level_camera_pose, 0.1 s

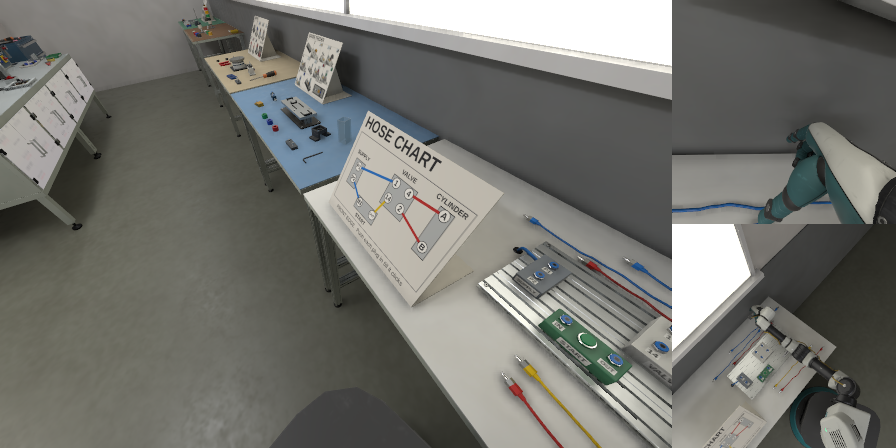R 794 436 110, 0 92 39, 100 -2 5, 72, tips 15 -12 123, 15 106 124, 6 43 75, -10 40 66, -21 39 60. Base. Head 43 41. Camera 557, -6 72 70, 100 8 0
R698609277500592539600498505072t500500500i500500500m500500500r500500500l500500500 B500500500 E500500

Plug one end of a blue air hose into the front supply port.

R699609277500592539600497505071r500499500 B502524568
